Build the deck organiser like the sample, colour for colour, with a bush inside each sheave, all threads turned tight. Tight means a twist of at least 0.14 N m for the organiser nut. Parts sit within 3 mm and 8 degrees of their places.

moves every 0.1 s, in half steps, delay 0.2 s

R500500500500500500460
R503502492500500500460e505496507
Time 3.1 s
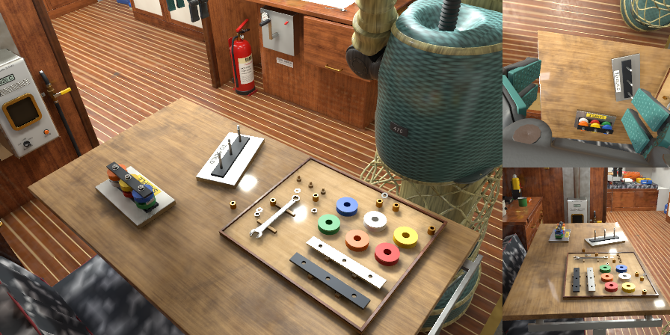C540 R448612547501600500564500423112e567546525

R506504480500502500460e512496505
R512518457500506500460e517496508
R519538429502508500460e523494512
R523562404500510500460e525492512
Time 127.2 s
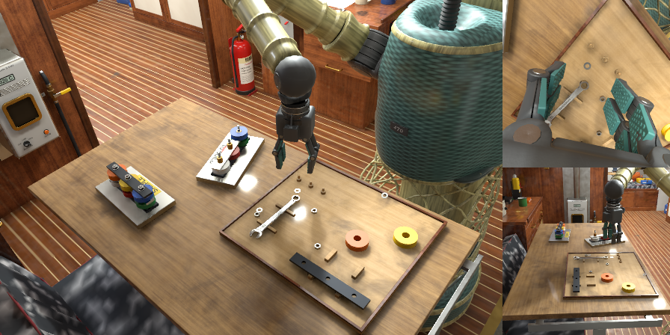C540 R521673450499600501596501472064e481585559

R579514391e542494375
R577528393e544504376
R570550400e539518383
R560566415e534528395
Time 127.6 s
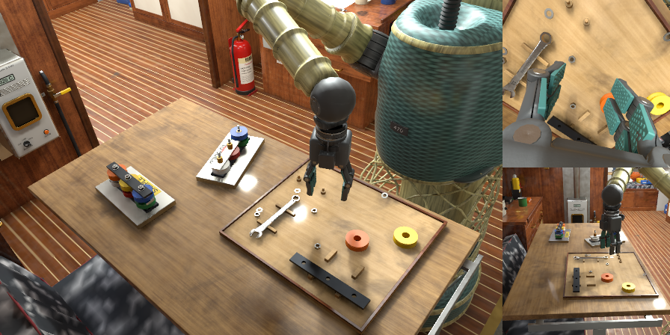C540 R538676427500600501596501472064e490584531

R544558440e525526424
R526538462e514516455
R511518485
hold
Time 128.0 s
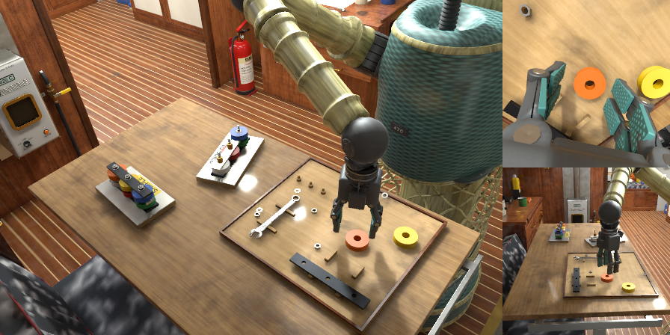C540 R548687413500600501596501472064e496589513

hold
R498500500
hold
hold
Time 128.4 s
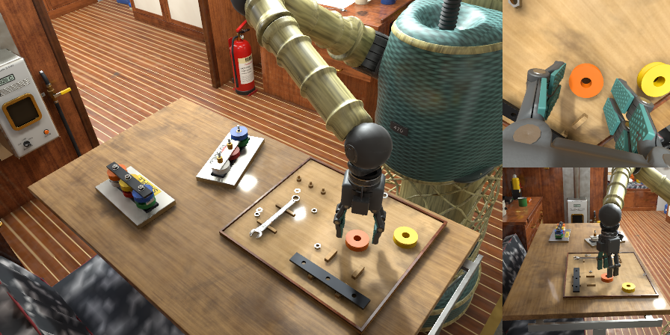C540 R548688413500600500596500472064e496589513

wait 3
R500506502
R502516502
R502528500
R500534498
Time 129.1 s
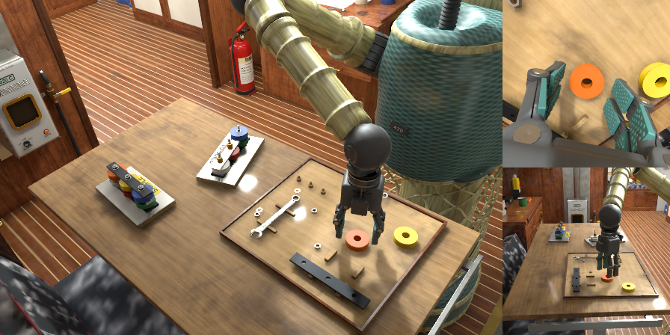C540 R548690413500600500596500472064e496589513

R500528500e495514491
R500518502e494512495
R500510500
hold
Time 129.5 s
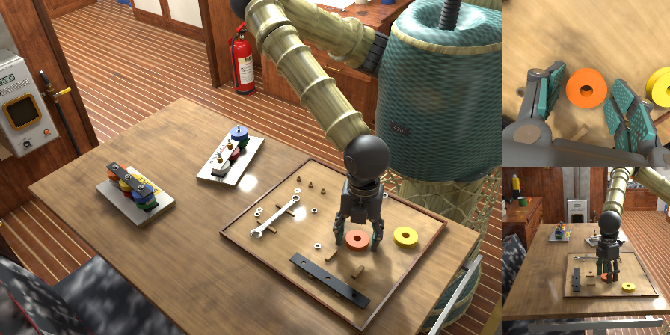C540 R548696413500600500596500472064e496592511

hold
hold
R500498502500500500479
hold
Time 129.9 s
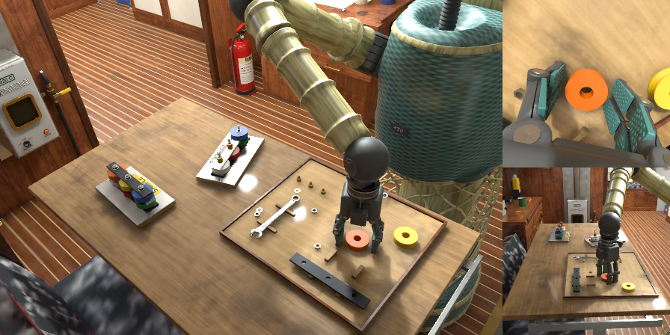C540 R548696413500600500596500472064e496592510

hold
hold
R500498498
R500484500500500500493
R498464502500500500504
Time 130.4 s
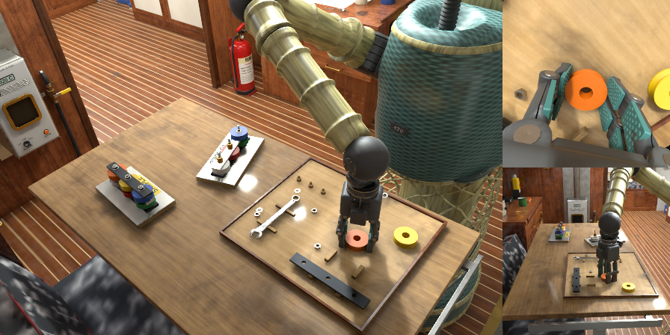C540 R548696413500600500596500472048e496592511

R487432513e495476536
R471410525e486472557
R448412543e476472578
R430432558e465482589
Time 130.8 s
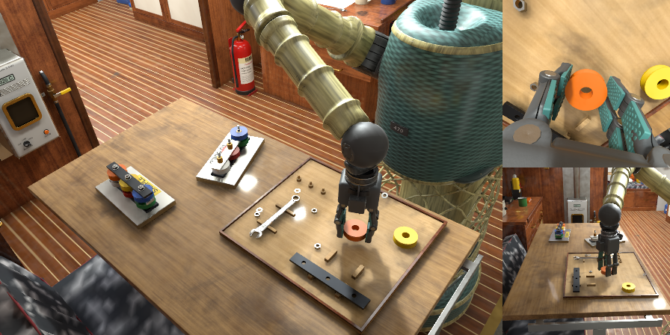C540 R545683416500600500596500472048e495587518

R415458568e457494596
R406484575e454506600
R404498579e454514600
R402500579e456518600
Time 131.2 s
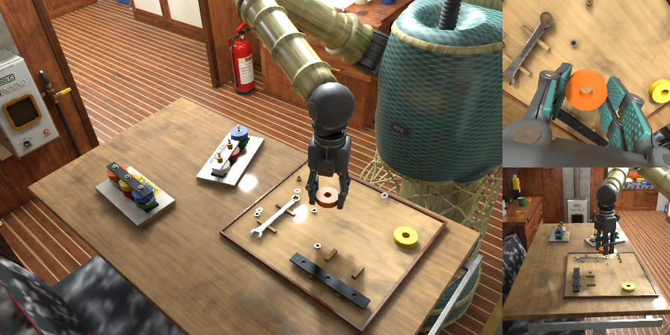C540 R527673430500600500596500472048e486585539

R404500579e462520599
R404500579e466522599
R404500579e470526598
R402500579e475528596
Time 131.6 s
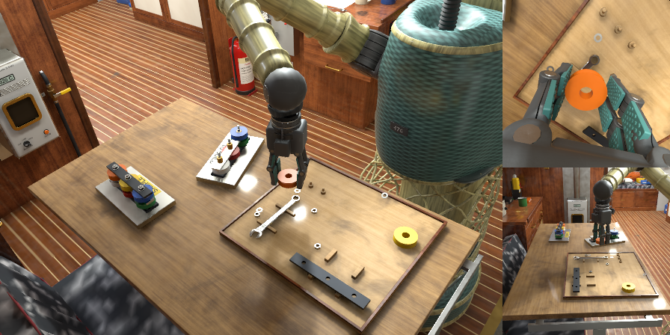C540 R506673447500600500596500472048e477590561

R402502579e479530594
R404500579e483530593
R406500577e487532589
R409500574e492532582
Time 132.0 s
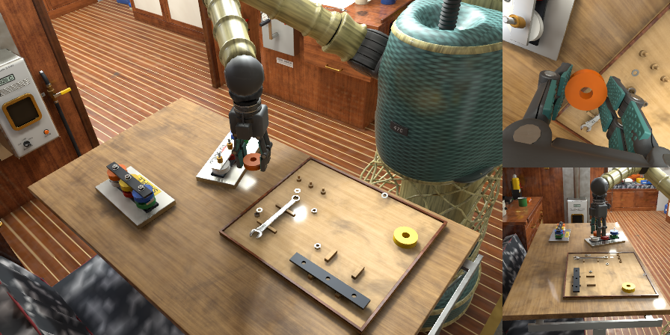C540 R485673465500600500596500472048e472597583

R422504563e494530566
R437506550e495524550
R461514530
R481518514
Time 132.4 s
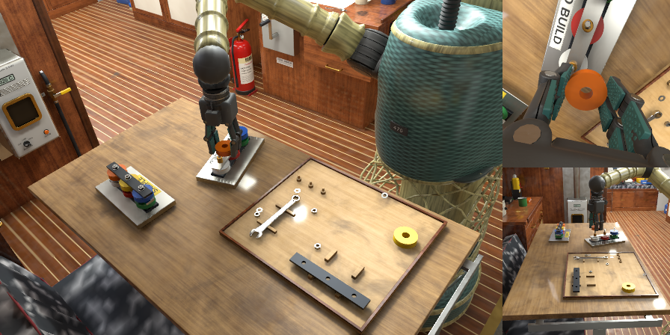C540 R468674479500600499596500472048e471604598

R494512503
hold
R502500500
hold
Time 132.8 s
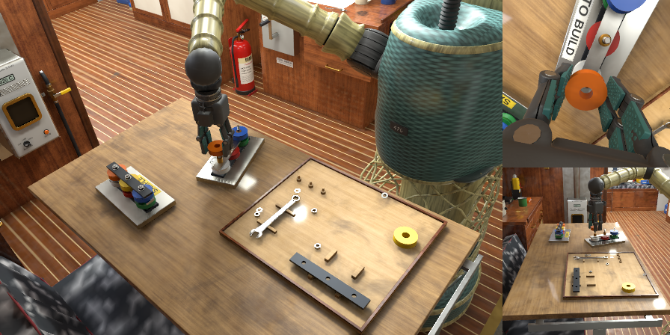C540 R466676481500600500596500472048e470605600

hold
hold
R502498498
hold
hold
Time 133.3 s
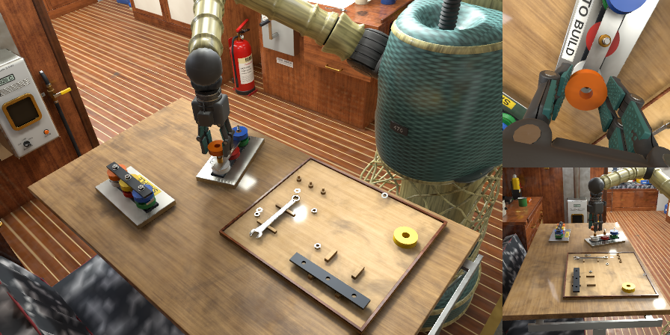C540 R466676481500600500596500472048e470605600

hold
R500508498
R500518498
R502524498
R502520500
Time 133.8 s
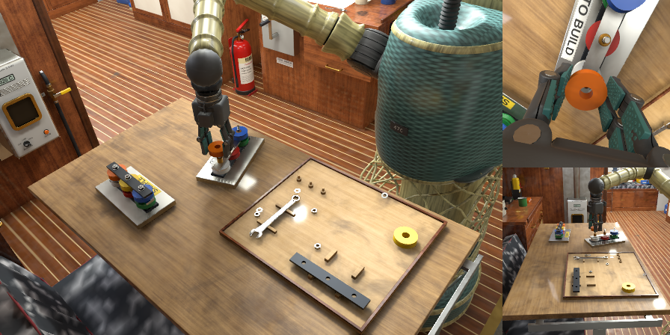C540 R466678480500600500596500472048e470605599

R502512500
hold
hold
hold
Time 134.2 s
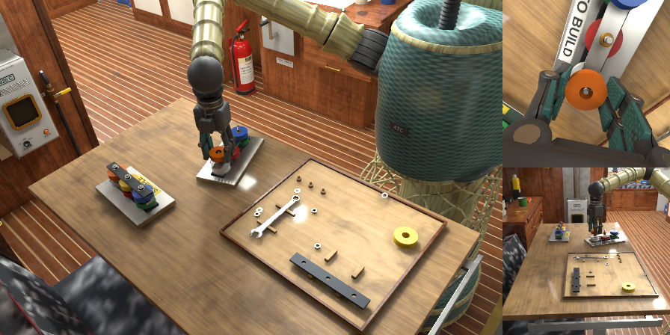C540 R466681480500600500596500472048e470606599

hold
R500500500
R500504500
R500508500
R500508498
R500508498
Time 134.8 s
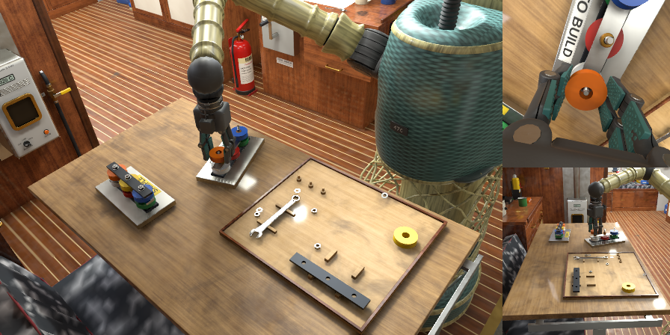C540 R466682480500600500596500472048e469606599

R500508500e496510500
R502508500
R502508500
R502508498
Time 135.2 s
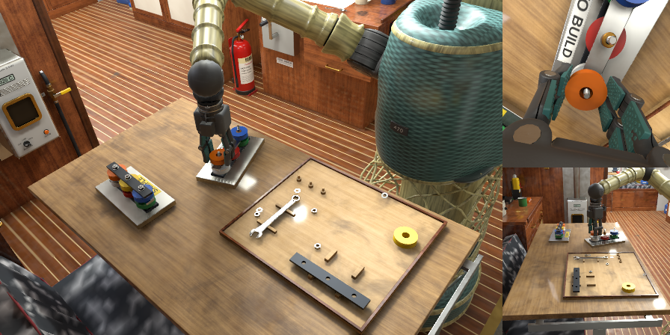C540 R466684480500600500596500472048e469608599

R502508498
R500508500
R500506500
hold
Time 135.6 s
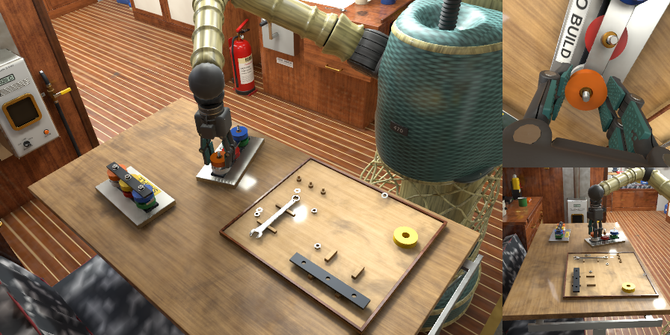C540 R466686480500600500596500472048e469608599

hold
R500502500500500500515
hold
hold
hold
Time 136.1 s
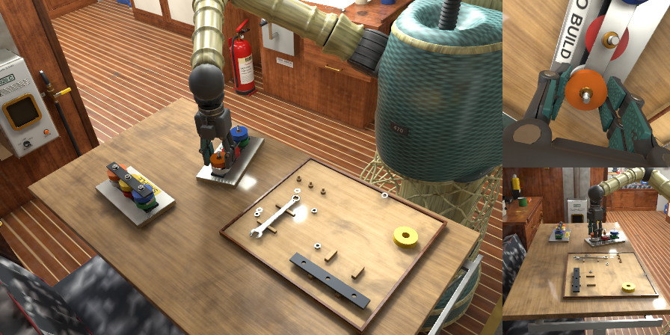C540 R466686480500600500596500472063e468608599

R502488500
R502472500
R502452498
R502436498e510484503
